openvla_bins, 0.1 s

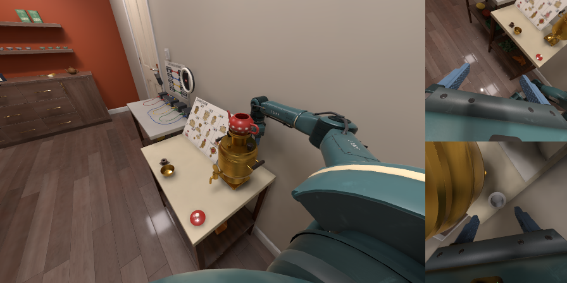R 209 3 745, 2 81 59, -12 -58 81, 78. L -492 195 166, 11 15 98, 99 9 -13, 110. Base. Camera 603, 0 -81 -58

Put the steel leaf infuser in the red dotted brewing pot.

129 134 132 128 128 128 181 128 128 128 128 128 128 255 128 128 128
